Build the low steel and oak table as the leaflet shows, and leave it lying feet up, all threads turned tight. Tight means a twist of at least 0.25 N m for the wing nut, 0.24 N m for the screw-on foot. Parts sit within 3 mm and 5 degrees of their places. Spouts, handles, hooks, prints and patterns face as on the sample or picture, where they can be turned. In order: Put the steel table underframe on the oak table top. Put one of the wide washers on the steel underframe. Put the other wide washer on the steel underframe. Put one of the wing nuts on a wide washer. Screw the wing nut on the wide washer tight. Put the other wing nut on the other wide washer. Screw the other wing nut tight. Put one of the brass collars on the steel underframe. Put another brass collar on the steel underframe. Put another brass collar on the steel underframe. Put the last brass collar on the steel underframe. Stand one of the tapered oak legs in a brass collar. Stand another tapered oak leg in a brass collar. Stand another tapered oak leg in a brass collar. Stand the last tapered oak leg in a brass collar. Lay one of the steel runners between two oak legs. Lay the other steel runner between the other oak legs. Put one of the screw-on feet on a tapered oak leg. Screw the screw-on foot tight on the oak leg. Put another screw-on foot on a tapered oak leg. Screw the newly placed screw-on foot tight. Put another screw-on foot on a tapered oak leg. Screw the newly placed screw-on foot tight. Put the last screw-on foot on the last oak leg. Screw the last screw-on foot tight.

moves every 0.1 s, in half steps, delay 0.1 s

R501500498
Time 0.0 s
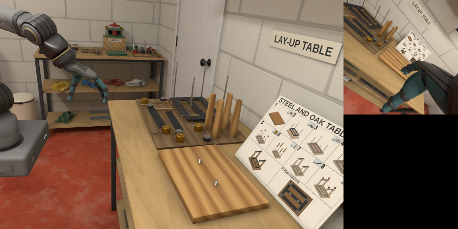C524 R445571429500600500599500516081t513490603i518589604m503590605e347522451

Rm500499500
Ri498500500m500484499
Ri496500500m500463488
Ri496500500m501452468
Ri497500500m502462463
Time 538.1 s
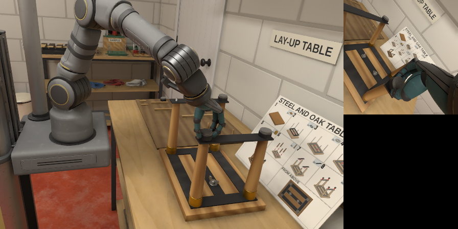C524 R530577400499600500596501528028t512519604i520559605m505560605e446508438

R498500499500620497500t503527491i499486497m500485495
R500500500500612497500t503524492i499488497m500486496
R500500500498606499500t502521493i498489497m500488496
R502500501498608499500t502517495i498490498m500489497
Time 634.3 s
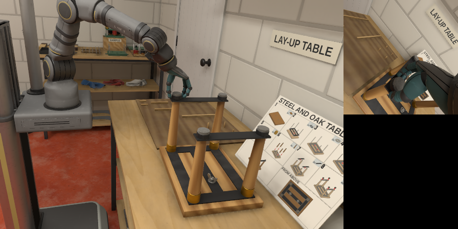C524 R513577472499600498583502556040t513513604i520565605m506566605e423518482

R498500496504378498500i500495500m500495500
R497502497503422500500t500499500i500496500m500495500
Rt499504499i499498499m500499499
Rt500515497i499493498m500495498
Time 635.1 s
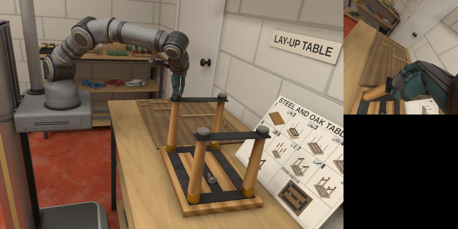C524 R513577472500600500532500595028t513519604i520559605m505559604e435531475

Rm500491497
R500500503500504500500t502518495i498489498m500492498
R500500503500532500500t502517496i499490498m500493498
R500500503500576500500t502516496
R502500501500616500500t502516497i499492498m500494499
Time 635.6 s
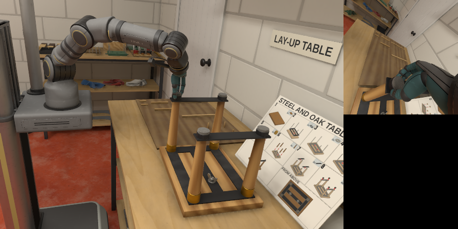C524 R513577472500600500545500589028t512518604i520559605m505558604e431527476

R500500503500642500500t502515497m500495499
R500502500500652500500t503517496
R500502500500654500500t504519495m500495498
R498502499498650499500t504520495i499492498m500494498
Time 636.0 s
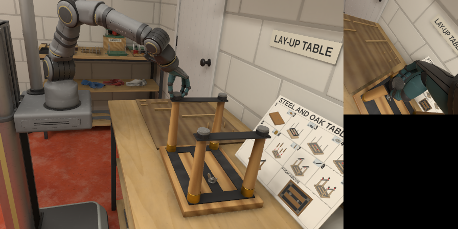C524 R513577472498600500595502533028t512517604i520558605m505558605e419513489

R499502502500642497500i499491498m500493498
R500500503500636497500t505522494i498488497m500491497e493482586
R502500504500632497500
R503500503498634496500e533506570
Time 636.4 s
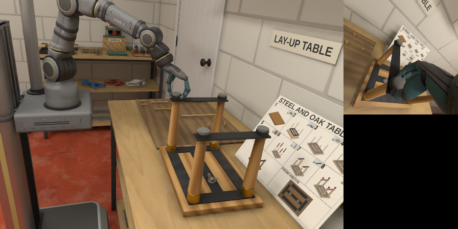C524 R512577472498600501591502460028t512519604i520559605m505559605e416509502

R503500503497640497500
R503500503496646499500
R504500501494652500500
R504498501494656500500
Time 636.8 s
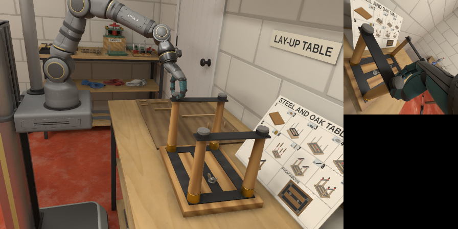C524 R512577472500600503538502408028t513518604i520559605m505559604e425513510

R504498501494656500500
R503500503496650502500t503517496i499491498m500493498
R503500503496610502500t501507499i500497500m500498500
Rt501500500i500501500m500501500
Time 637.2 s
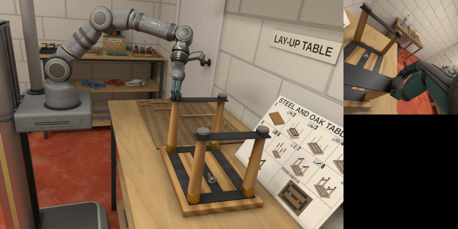C524 R512577472501600501461501408029t512518604i520559605m505559605e443527513

R503500503499518502500t501499500i500501500
R502500501499486502500t502498500i500502500m500501500
R502500501500444500500t502498500i500502500m500502500
R500500500500404500500t501495500i500505500m500504500
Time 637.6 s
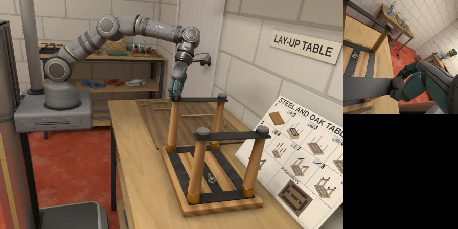C524 R513577472500600500460500408033t513515604i520562606m505561605e444528513

R500500500500372500500t500496500m500505500
R499500502500358500500t500498500m500505500
R499500504500352500500m500502500
R499500504500350500500
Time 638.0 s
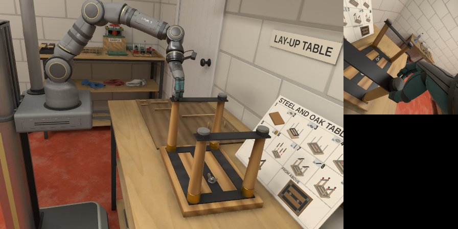C524 R513577472500600501530501405041t513512604i520566606m505567605e427514512

R500500503500354500500
R500498500498362499500e439476446
R500498497500368497500
R501496496498372496500e476500430
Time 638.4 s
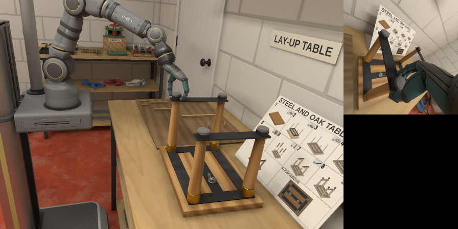C524 R512578473498600501588502452041t513513604i520566606m505566605e417509504

R504496495501372496500
R505494497501366496500
R505494497504358495500
R506494500505352497500
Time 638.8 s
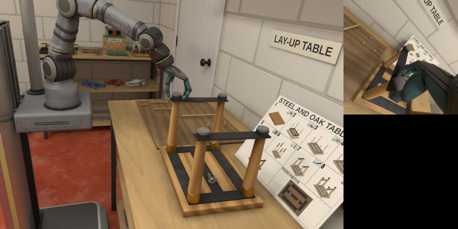C524 R512578472498600498598503521041t513513604i520566606m505566605e418512493

R504494498505350497500t500504500i500496500m500496500
R503496497507350498500t500505500i500495500m500495500
R500498497504364498500t500505500i500495500
R500502497503406500500t499500500i500494500m500495500
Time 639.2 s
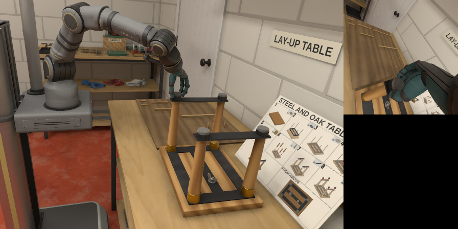C524 R513577472500600499553501585034t514515605i520562606m505562605e430524479

R500502497503464500500t499501500i500499500m500500501
R500502500502536501500t499510498i500496499m500497499
R499500502502594501500t502523494i499491497m500492497
R497500500500632500500t503532489i498485495m499486494
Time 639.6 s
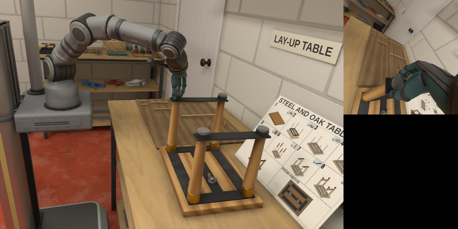C524 R513577472500600500553500585029t512517604i520559605m505559604e430525478

R499500502500648500500
R499500502500654500500t505531489i498484496m500488496
R499500502500654500500t506530490
R499500502500646497500t506528491i499485496m500489497
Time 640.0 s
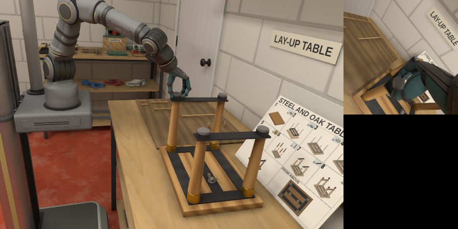C524 R513577472498600499598502521027t510519604i520559605m505558604e418512492

R500500503500638497500t506524493i499488497m500491497e483476588
R502500504500632497500t506519495i498490498m499492498
R502500504500632497500t506514497i498492498m500495498e523502575
R502500504497638497500t506510498i498493499m500496499
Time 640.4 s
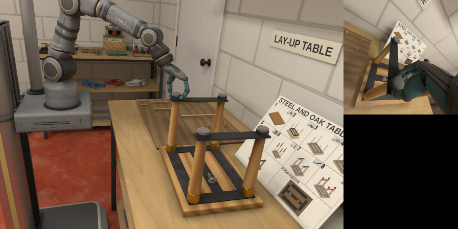C524 R512577472498600502587502450028t511519604i520560605m505559605e417509504

R503498503496646499500t505508499i499494499
R505498504494652498500t504511498i499491498m500495499
R506498502493654499500t504517496i499488497m500492498
R505498504494656500500t504520495i499488497
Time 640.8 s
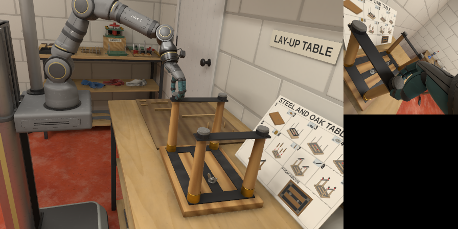C524 R512577472499600502526502403028t512518604i520559605m505558604e428515513

R505498504496656499500
R505500504497630500500t503510498i499495499m500497499
Rt501500500i500501500m500500499
R503500503499534502500t501499500m500501500
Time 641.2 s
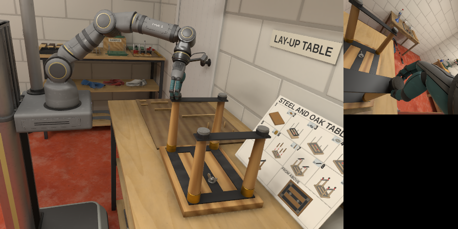C524 R512577472500600500456500410029t510517604i520560605m505559605e445529514

R503500503499500502500t502498500i500502500m500501500
R502500501500462500500t502498500i500502500m500501500
R503500500500420500500t502497500i500503500m500502500
R500498500500384500500t501496500i500504500m500505500
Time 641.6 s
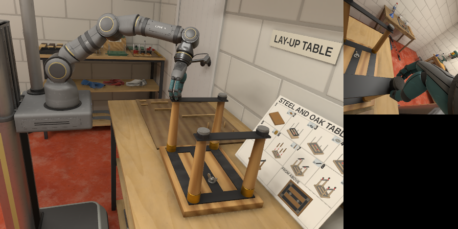C524 R513577472500600500467500405034t512515604i520562605m505562605e442526515

R500498500500362500500t501497500m500505500
R499500502500354500500t500499500
R499502504500350500500m500501500
R499502504500352500500
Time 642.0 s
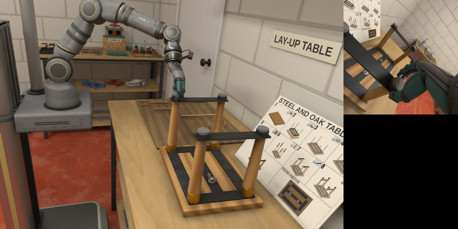C524 R513577472499600501541501409041t513513604i520565605m505566605e425513512

R500500503500358497500
R501498498500366497500e449482436
R501496496498372496500
R502494494500374497500e488504422
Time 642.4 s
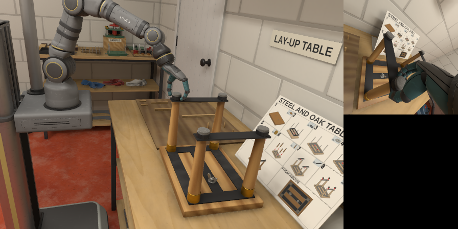C524 R512578472498600500592502461040t512513604i520565605m505566605e416509503

R504494495501368496500
R505494497503360497500
R506494500505354497500
R506494500505350497500t500502500i500498500m500499500
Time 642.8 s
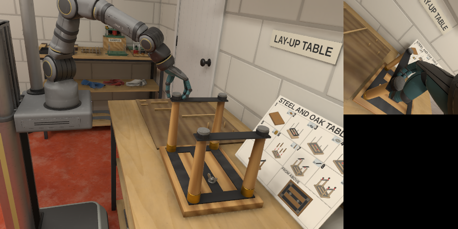C524 R512578472498600498595503532040t512513604i520565605m505566605e419513491

R503496500505348497500t500505500i500495500m500495500
R500498497505352497500t500505500i500495500
R498500496504386498500t500501500i500494500m500496500
R498502496503430500500t500499500m500496500
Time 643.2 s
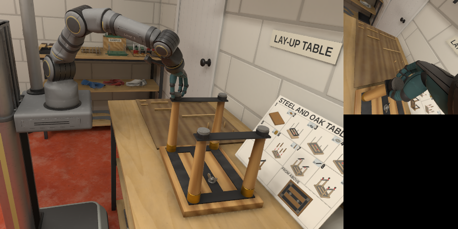C524 R513577472501600499545501589033t513515605i520560606m505561605e432526478

Rt500506499i500497499m500498499
Rt501517496i499493498m500494498
Rt501522494i499490497m500493497
R500500500502500501500t501519495
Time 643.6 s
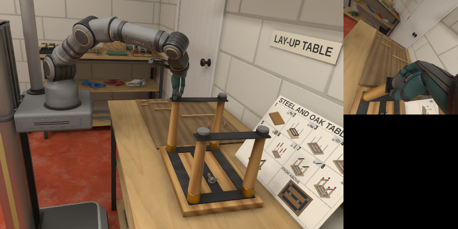C524 R513577472501600500532500595028t513518604i520559605m505559604e435530477

Rt502520495i499489497m500492497
Rt502519495m500492498
hold
R499500502500502500500t502518495m500493498
R499498502500506500500
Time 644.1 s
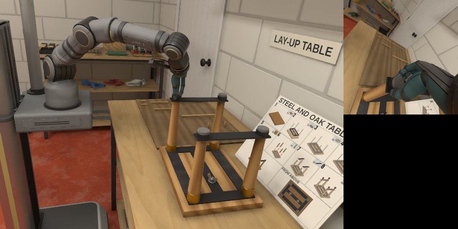C524 R513577472500600500532500595028t513518604i520559605m505558604e435531477

R500498503500540500500t502517496i498491498m500494498
R500498503500584500500t502519495i498490498m500493498
R500498503500624500500
R499500502500644500500t502517496i499491498m500495498
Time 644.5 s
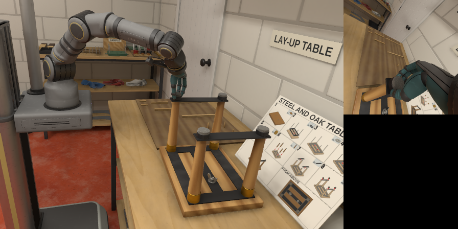C524 R513577472500600500562500579028t512518604i520559605m505558604e428522480

R499500502500652500500t503519495m500494498
R499500502500654500500t504520495i499490498
R499500502498648499500i499490497m500493497
R499500502498640499500e477474590
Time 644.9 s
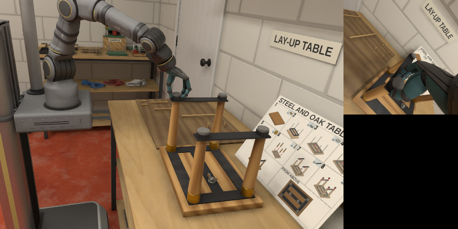C524 R512577472498600500600502509028t511518604i520559605m505559604e417511495

R500500503500634497500
R502500504500632497500e515498575
R503500503498634496500t505520494i498487497m499490497
R503498503496640499500t505521493
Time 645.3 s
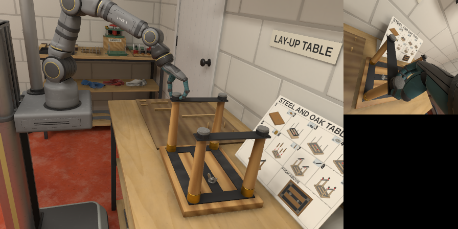C524 R512577472499600502581502441028t512519604i521560605m505560604e418509506

R504498501494648500500
R504498501494654500500i498486496
R504498501494656500500
R504498501494656500500
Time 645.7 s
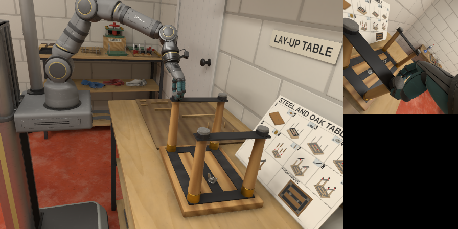C524 R512577472500600502514502401028t513518604i520559605m505558604e431516514

R503498503496644502500t503516496i499492498m500494498
R502500504496602502500t501505500i500498500m500499500
R502500504499552502500t501500500i500501500m500501500
R502500501499510502500t501499500i500502500m500501500
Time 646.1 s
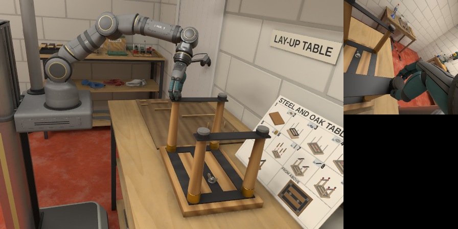C524 R512577472500600500453500411030t511517604i520560605m505560604e446530514

R502500501499478502500t502498500i500502500m500501500
R502498501500436500500t502498500i500502500m500502500
R502498501500398500500t502496500i500504500m500504500
R500498500500370500500i500503500
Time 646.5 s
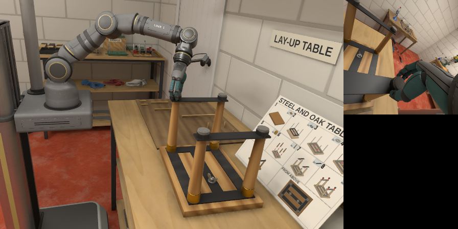C524 R513577472500600500476500403035t513515604i520563605m505562604e440524515

R499500502500356500500t500498500
R499502504500350500500i500501500
R500502503500350500500i500501500
R500500503501356498500m501501500
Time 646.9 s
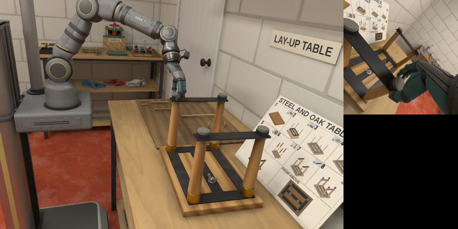C524 R513578472499600501552502415039t513513604i520565605m505564604e423512511

R500498500500362497500m501501501e442478438
R500496497498370496500
R501496496498374496500e479502425
R504494495500372497500
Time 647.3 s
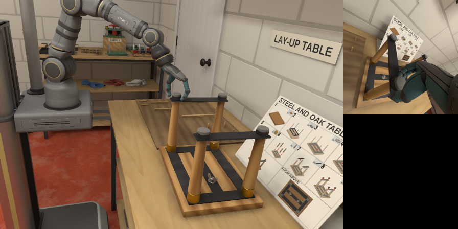C524 R512578472498600500596502471040t513513604i520565605m505565605e416509502

R505494497503364497500
R506494500505356497500
R506494500507350495500
R504496498505348497500t500505500i500495500m500495500
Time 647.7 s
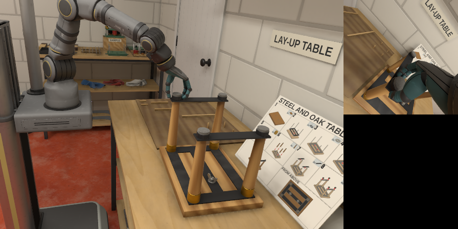C524 R512578472498600498590502544040t513513604i520565605m505565605e420514489

R503496497505348497500
R500500497504372498500m500495500
R498502496503416500500t499499500i500496500m500495500
R498502499503480500500t499507499i499498500m500497499
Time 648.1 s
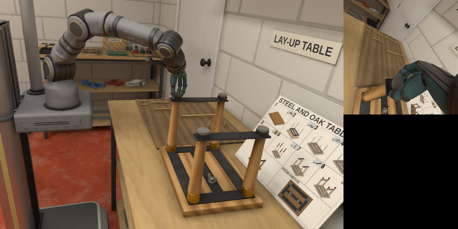C524 R513577472501600499539500592032t514515604i520560605m505560605e433528478

R500500500502550501500t500518496i499493498m500493497
R499500502502604501500t502528492i498488497m499489495
R499500502500636500500
R499500502500650500500t503529491i499488497m499489496
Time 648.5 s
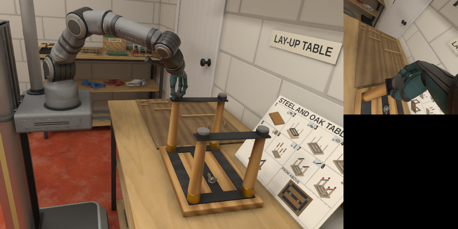C524 R513577472500600500570501571028t512517604i520558605m505558604e426520482

R499500502500654500500t504529490i499487496m500489496
R499500502500652500500t505528491i499488497
R499500502500644497500t505525492i498490497m500490497
R500500503500636497500t505522494m500491497e488480586
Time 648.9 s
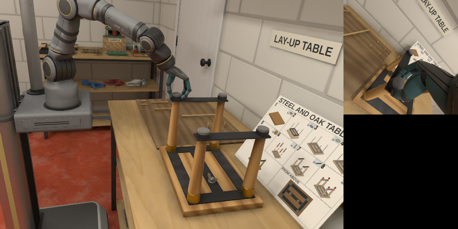C524 R512578472498600500600502497028t511519604i520559605m505559604e416510497

R500500503500632497500t505519495i499491498
R503500503500634497500t504517496m500492498
R503500503497640497500t504516496e547516566
R503498503496648499500
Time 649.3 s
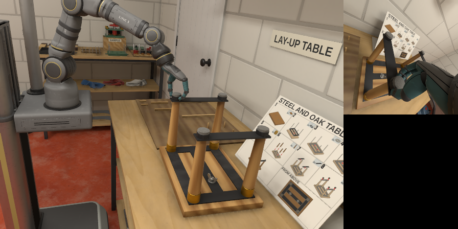C524 R512578472499600502574503433028t513519604i520560605m505559605e419510507

R504498501493652499500
R504498501494656500500t503519495i498489497m500491497
R504498501494656500500
R503500503496654499500t503518495i499492498m500493498
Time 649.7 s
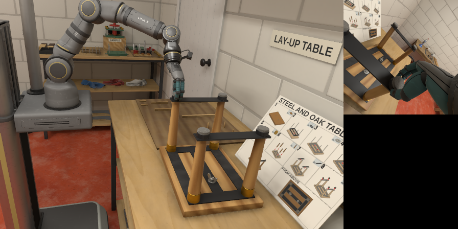C524 R512577472500600502501502400028t512518604i520559605m505558605e434519515

R503500503497620500500t502508498i500496499m500497499
Rt501500500i501501500m500501500
R503500503499526502500t501499500i500502500m500501500
R502500501499494502500t502499500i500502500m500501500
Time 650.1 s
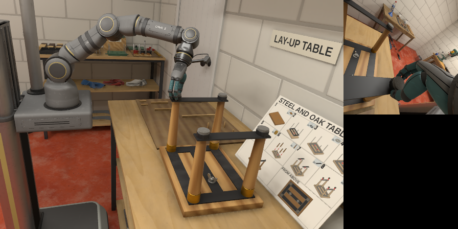C524 R512578472500600500453501412032t511516604i520560605m505560605e446530514

R502500501499454502500t502498500i500502500m500502500
R500500500500412500500t501496500i500504500m500503500
R500500500500378500500m500505500
R499498502500360500500
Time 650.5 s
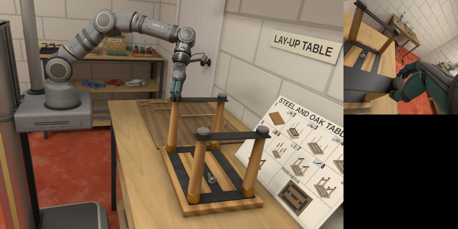C524 R513578472500600500487500401038t513513604i520564605m505564605e438522516

R499500504500352500500t500499500
R499500504500350500500i500501500
R500500503500354500500
R499500502500362497500
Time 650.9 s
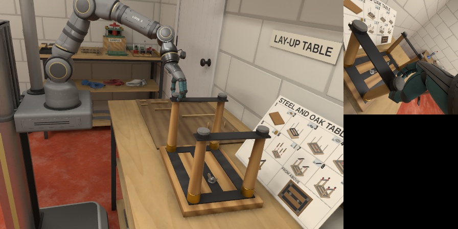C524 R512578472498600501562502422041t513512604i520565605m505566605e421511510

R501498498500370497500e455486439
R501498496500374497500e473496430
R502496494500376497500
R504496498501368496500m501498500
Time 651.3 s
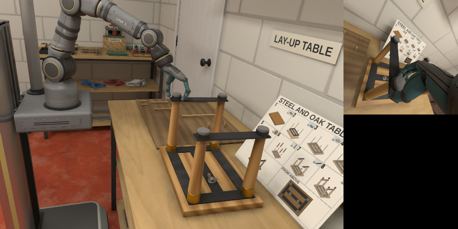C524 R512578472498600500598502479042t513512604i520566605m504567605e416509500

R505496504501360496500
R504496501501352496500e547550404
R504496498504348495500t500502500i500498500m500498500
R503496497503348497500t500505500i500495500m500495500
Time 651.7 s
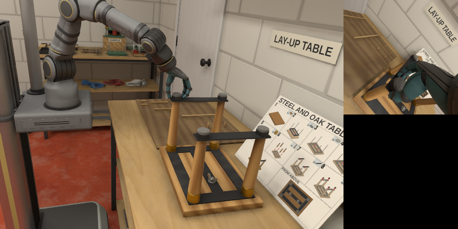C524 R513578473499600499585502553040t513512604i520565605m506565605e422515487

R501498496504354498500
R498502496501390498500t500500501i500496500m500495500
Rt499499500i500496500m500496500
Rt499503500i500500501m500499500
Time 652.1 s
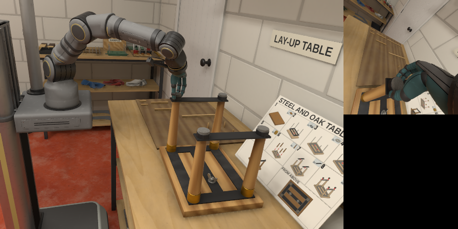C524 R513577472501600500536499593033t513514605i520560605m505559605e434529477

R497502500t500514497i499495499m500495498
Rt502525494i499490498m500490497
Rt503527491i498487496m499488495
Rt503526492i498487497m499487496
